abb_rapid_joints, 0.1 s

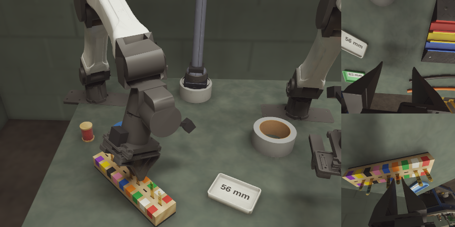R joints 34 29 80 64 111 73, 419 -87 64, 30 -24 -92, 64 77 1, 17. L joints 1 26 74 81 88 -2, 399 294 116, -1 -3 -100, 5 100 -3, 75. Camera 906 45 583, -80 -11 -59, -14 99 0
T_ROB_R: MoveAbsJ [33.9,29.2,80.0,64.0,111.3,72.6], vmax, fine, tool0;
T_ROB_R: g_MoveTo 17.4;
T_ROB_L: MoveAbsJ [0.6,25.9,74.0,81.0,88.5,-2.4], vmax, fine, tool0;
T_ROB_L: g_MoveTo 75.0;

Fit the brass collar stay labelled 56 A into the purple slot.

T_ROB_R: MoveAbsJ [33.9,29.2,80.3,63.8,111.1,72.6], vmax, fine, tool0;
T_ROB_R: g_MoveTo 10.3;
